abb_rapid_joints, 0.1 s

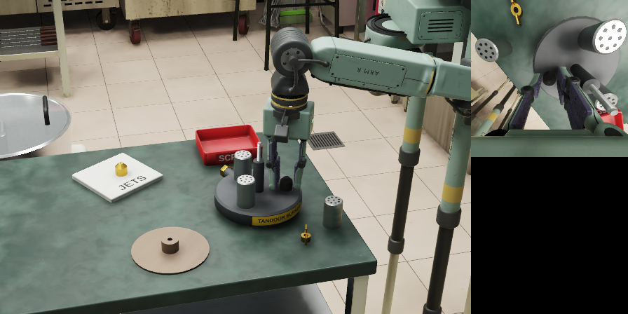R joints -104 106 73 105 70 101 -75, 529 342 60, 0 0 -100, 94 -35 0, 29. Torso joints 547. Base. Camera 784 1562 803, -11 -86 -49, -99 13 0
MoveAbsJ [-103.7,105.8,73.4,104.8,70.1,101.4,-75.0], vmax, fine, tool0;
g_MoveTo 29.3;
Set_torso [546.7];
Set_base [0.0,0.0,0.0];

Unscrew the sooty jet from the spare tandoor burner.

MoveAbsJ [-103.7,105.5,73.2,104.9,70.4,101.6,-47.0], vmax, fine, tool0;
